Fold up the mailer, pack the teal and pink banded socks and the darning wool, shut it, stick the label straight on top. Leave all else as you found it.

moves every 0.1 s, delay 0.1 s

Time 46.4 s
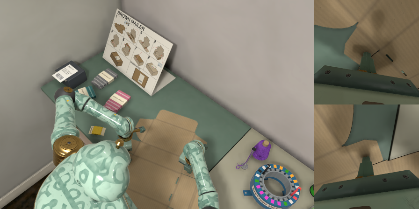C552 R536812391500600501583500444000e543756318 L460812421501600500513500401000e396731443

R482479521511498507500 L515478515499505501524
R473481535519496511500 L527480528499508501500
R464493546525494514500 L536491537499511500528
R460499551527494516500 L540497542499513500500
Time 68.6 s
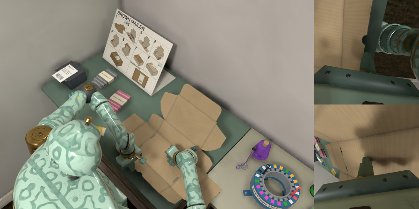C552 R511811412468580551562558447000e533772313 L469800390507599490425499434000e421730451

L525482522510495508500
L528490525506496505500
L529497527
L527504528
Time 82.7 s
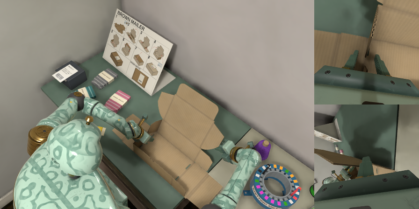C552 R564783407454564562552576460000e544753316 L487808438538585535568499427048e402749451

R472491479502499511500
R472496479502499511500
R474499481502499510500 L500506500502500499460
R484501489 L500507500502500499460
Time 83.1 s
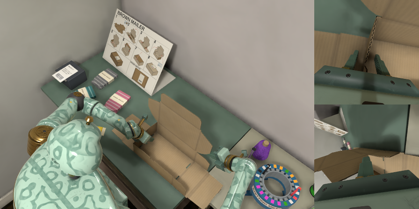C552 R551780397444553563539585464000e544759302 L487808438539585535568499427034e402749451

R493501497500499502500 L501507499502499499460
L500507500502499499481
hold
hold
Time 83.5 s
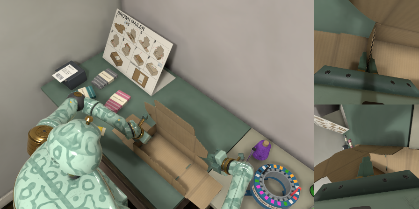C552 R550780397443553563539585464000e544760301 L488808438538585535568500427003e402749451

R504500499499500499500
R520497494495501490500
R534495489491501482500
R525496492493501487500
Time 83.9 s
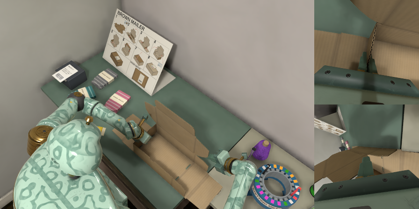C552 R558779394452564559549576458000e546755301 L488808438538585535568499427003e402749451

R510498497
hold
hold
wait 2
R499501502
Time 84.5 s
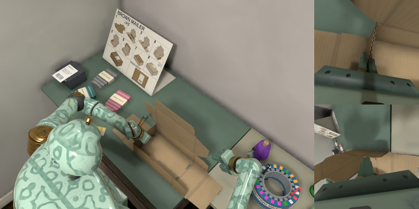C552 R560779393455568558552573456000e547754301 L488808438538585535568499427003e402749451

R499502502
hold
hold
R501500501
hold
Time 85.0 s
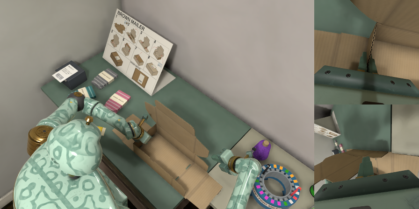C552 R560779394455568558552573456000e547754301 L488808438538585535568499427003e402749451

R500508504500499499500
R498522511499497499500
R496535513499497499500
R495544509499498499500
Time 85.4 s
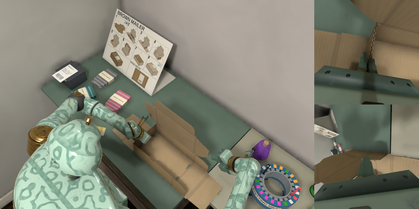C552 R559788397454569556554572457000e545757306 L488808438538585535569499427003e402749451

R495549505499500499500
R495549504499500499500
R492537496500501498500
R485516482502503496500
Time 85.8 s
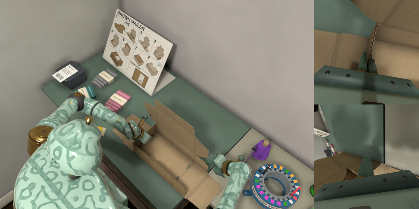C552 R557806399454570555555571456000e540764308 L488808438538585535569499427003e402749451

R477500475502506495500
R471495480502509496500
R466495491502512497500e490511461
R463495501502514498500
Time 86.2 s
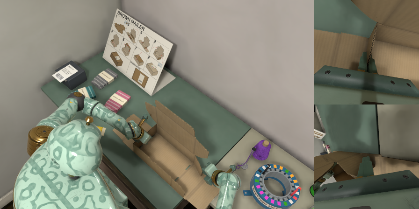C552 R544807390468571563554568450000e537770288 L488808438539585535568499427003e402749451

R465496511503514498500
R469498522504514499500
R477499529504513500500
R488499532503510500500
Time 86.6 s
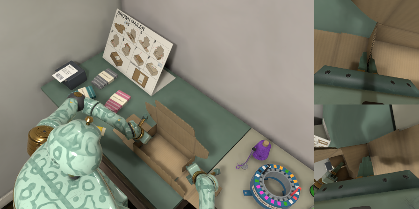C552 R532806397482568571545570444000e531776287 L488808438539585535568499427003e402749451

R497499532502506500500
R502500531
R504501523500501500500
R503500511
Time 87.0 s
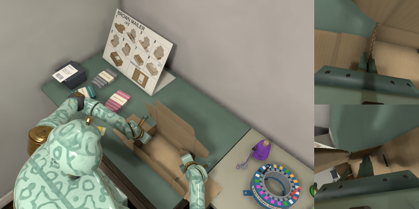C552 R531806410488567574540571442000e529778299 L487808438538585536569500428003e403749451

hold
hold
hold
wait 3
R500500488499498500500
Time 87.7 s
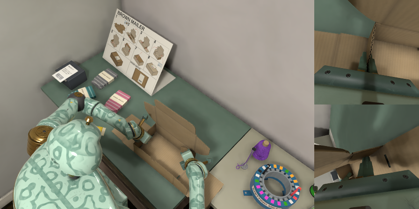C552 R531805410488567573540571442000e529778299 L487808438537585536570500428003e403749451

R498501464498494500500
R506502450497490500500
R521501452496485501500e517480465
R527489466497484502500
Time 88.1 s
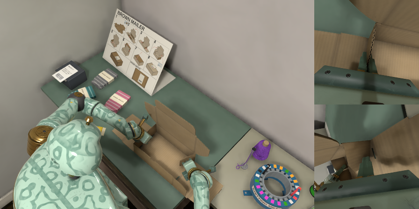C552 R534806393478570568548569445000e533773285 L488808438538585536569500428003e403749451

R524469483498485502500
R518454494499487501500
R515446499499488501500
R514449503499490501500
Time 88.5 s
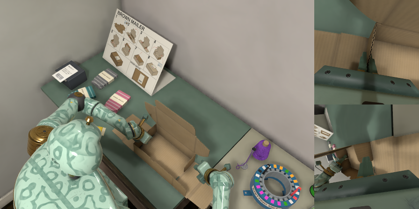C552 R543788388464570561556569455000e543761286 L488808438538585536569500428003e403749451

R516458508500493501500
R517469514500495501500
R519479519
R515489517
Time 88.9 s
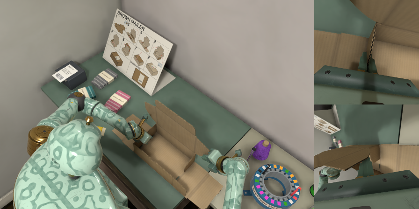C552 R550774394458570558559570459000e548753296 L488808438538585536569500428003e403749451

R508495508
R502499502
hold
hold
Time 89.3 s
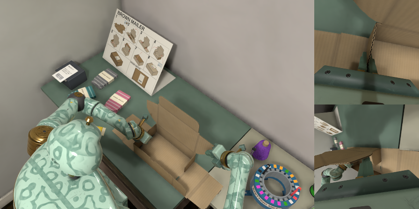C552 R552772395458570558559569459000e548752299 L488808438538585536569500428003e403749451

hold
R504500507
R505503508
R496517489498500502500
R486532466497500503500
